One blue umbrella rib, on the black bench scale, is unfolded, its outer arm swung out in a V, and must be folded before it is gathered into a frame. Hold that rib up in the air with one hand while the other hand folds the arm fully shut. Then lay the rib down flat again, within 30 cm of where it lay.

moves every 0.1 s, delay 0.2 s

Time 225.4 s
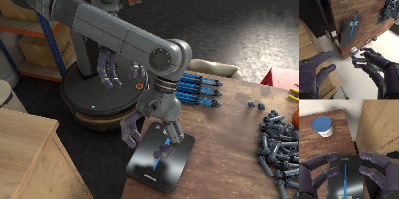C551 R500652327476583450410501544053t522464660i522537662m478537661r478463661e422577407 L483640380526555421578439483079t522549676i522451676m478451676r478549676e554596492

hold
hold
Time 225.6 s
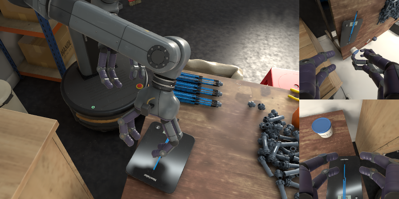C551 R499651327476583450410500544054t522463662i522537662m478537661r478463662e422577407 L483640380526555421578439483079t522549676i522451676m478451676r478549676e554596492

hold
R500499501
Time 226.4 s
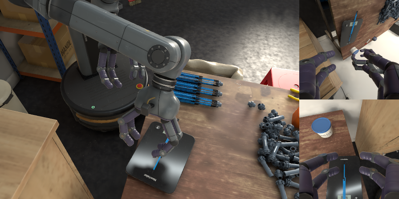C551 R499651327476583450410500544054t522463662i522537662m478537661r478463662e422577407 L483640380526555421578439484079t522549676i522451676m478451676r478549676e554596492

hold
hold
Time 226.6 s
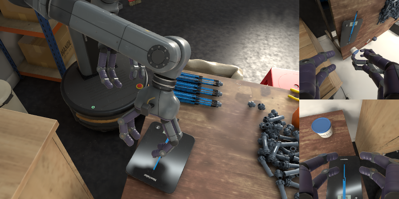C551 R499651327476583450410500544054t522463662i522537662m478537661r478463662e422577407 L483640380526555421578439484079t522549676i522451676m478451676r478549676e554596492

hold
hold
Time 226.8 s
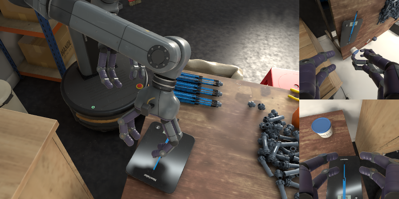C551 R499651327476583450410500544054t522463662i522537662m478537661r478463662e422577407 L483640380526555421578439484079t522549676i522451676m478451676r478549676e554596492

done
